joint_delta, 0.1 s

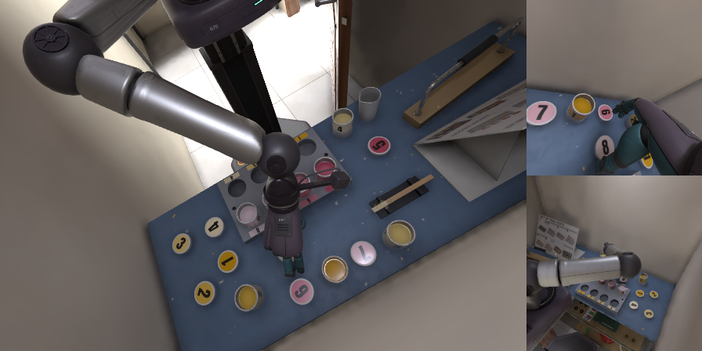R joints 49 89 60 93 47 -58 -81, 613 -108 113, -1 0 -100, 84 -55 -1, 88, tips 15 -5 125, 24 98 126, 6 99 126, -10 40 66, -22 39 60. Torso joints 875. Base. Camera 733 -88 697, -47 -2 -88, 43 87 -25

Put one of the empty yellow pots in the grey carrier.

R392537531374540419548501t500500500m500500500r500500500l500500499 T502 B500500500
